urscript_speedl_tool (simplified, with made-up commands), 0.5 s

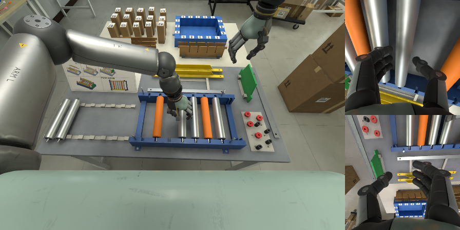R 282 361 484, 0 100 1, -100 0 0, 45, tips 0 -32 145, 23 31 146, 0 31 146, -23 31 146. L 45 588 342, 23 97 1, -97 23 3, 44, tips 0 32 145, 23 -30 147, 0 -30 147, -23 -30 147. Base. Head 0 60. Camera 678, 0 87 50, 100 0 0

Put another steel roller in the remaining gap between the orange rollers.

right: speedl(in_tool([0.000, 0.001, 0.000, 0.00, 0.00, 0.00]), a=5)
right: rq_move(163)
right: set_thumb([0.000, 0.000, 0.000])
right: set_index([0.000, 0.000, 0.000])
right: set_middle([0.000, 0.000, 0.000])
right: set_ring([0.000, 0.000, 0.000])
left: speedl(in_tool([0.002, 0.169, -0.088, -0.22, 0.00, 0.00]), a=5)
left: rq_move(157)
left: set_thumb([0.000, 0.001, 0.000])
left: set_index([0.000, -0.002, 0.000])
left: set_middle([0.000, -0.002, 0.000])
left: set_ring([0.000, -0.002, 0.000])
set_base([0.000, 0.000, 0.000])
set_head([0.00, 0.00])
